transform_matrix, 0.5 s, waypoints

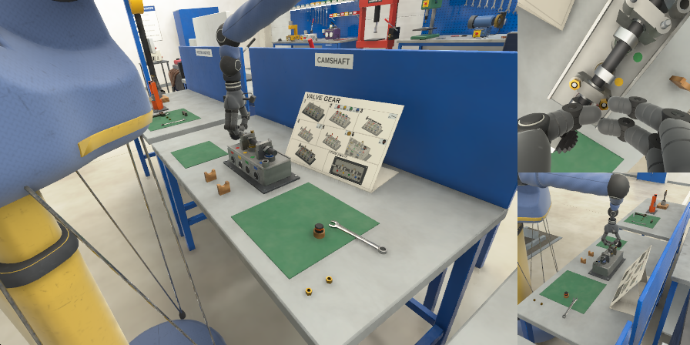R 634 -70 152, 0 0 -100, -100 -5 0, 1, tips 0 -14 159, 15 14 161, -15 3 157. Camera -251 -681 539, 75 46 -47, 48 -87 -10
matrix: 0.051 -0.999 0.003 0.634 -0.999 -0.051 -0.001 -0.070 0.001 -0.003 -1.000 0.152; gripper: 0.001; thumb: 0.000 -0.014 0.159; index: 0.015 0.014 0.161; middle: -0.015 0.003 0.157

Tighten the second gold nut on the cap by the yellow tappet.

matrix: -0.799 -0.602 0.002 0.641 -0.602 0.799 -0.007 -0.076 0.002 -0.007 -1.000 0.151; gripper: 0.000; thumb: 0.000 -0.008 0.154; index: 0.015 0.007 0.157
